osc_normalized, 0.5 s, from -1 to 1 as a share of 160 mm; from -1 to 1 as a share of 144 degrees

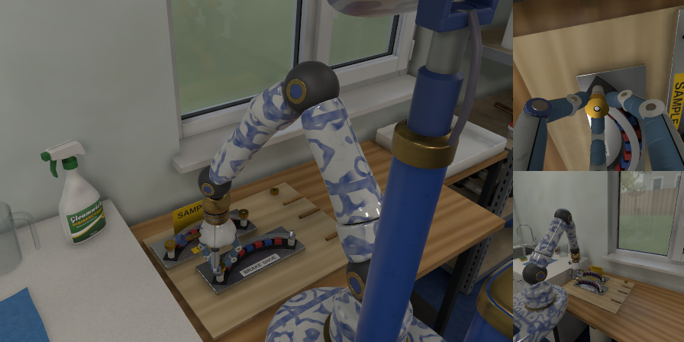R 449 100 80, -1 0 -100, 79 -62 -1, 23, tips 0 -21 146, 16 9 146, -17 9 146. Base. Camera -281 491 905, 69 -47 -55, -56 -83 1

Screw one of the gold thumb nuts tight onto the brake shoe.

[-0.004, -0.019, -0.001, -0.002, 0.000, -0.439, 0.88, 0.000, 0.000, 0.000, 0.005, 0.009, 0.003, 0.003, -0.006, -0.005, 0.000, 0.000, 0.000]
